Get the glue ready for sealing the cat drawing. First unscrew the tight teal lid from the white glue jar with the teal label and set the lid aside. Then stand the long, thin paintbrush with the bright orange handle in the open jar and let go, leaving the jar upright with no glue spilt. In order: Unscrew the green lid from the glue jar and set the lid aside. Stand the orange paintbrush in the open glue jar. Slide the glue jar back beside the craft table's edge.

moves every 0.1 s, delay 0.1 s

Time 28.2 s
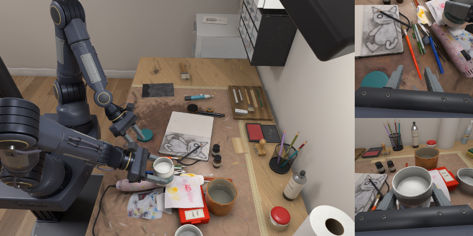C545 R492683374589545499499500400068e416590340 L463691414559577475465496406042e405580464

L499495492501482494495
L499495492501483494500
L499495493501485494500
L499496495500488495500
L498498498500493497500
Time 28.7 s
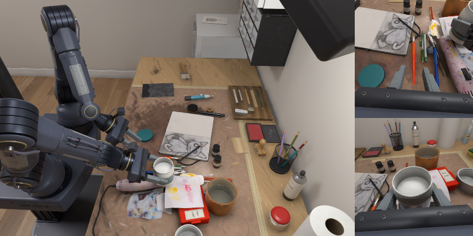C545 R493683374589545500500500400068e416590340 L462689410571570495493500400037e403581450

L499499499500497498500
hold
L499499500500500500500
L499499501
hold
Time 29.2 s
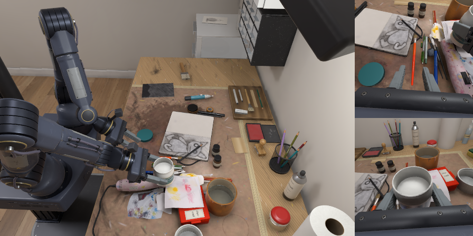C545 R493683374589545500500500400068e416590340 L462689410572569497496500400037e402581448

L500500501
L503505500
L507512500
L512521500
L516528500
L515527500
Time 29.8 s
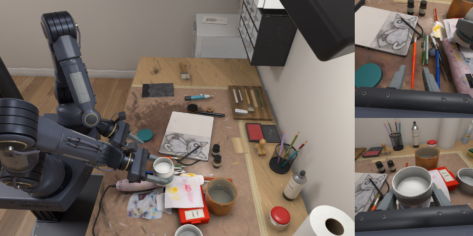C545 R492683374589545500500500400068e416590340 L467696410572569497496500400037e409586439

L512523500
L509517500500500500500
L507513500500500500463
L505509500
L503505500
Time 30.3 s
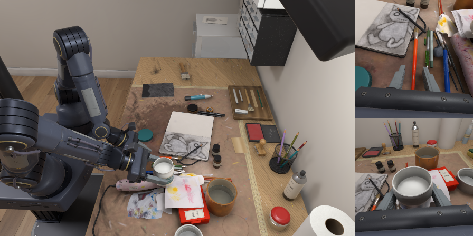C545 R493683374589545500500500400068e416590340 L473707410572569498496500400037e418592432

hold
L500501503
hold
hold
L497499501
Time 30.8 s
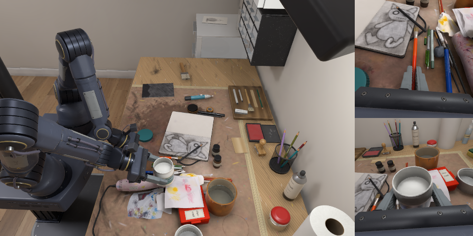C545 R492683374589545500500500400068e416590340 L473707410572569497496500400007e418593432

L493497501
L489490501501502499500
L489482500503504498500
L495473498506507498500
L501466497509510497500e474483518
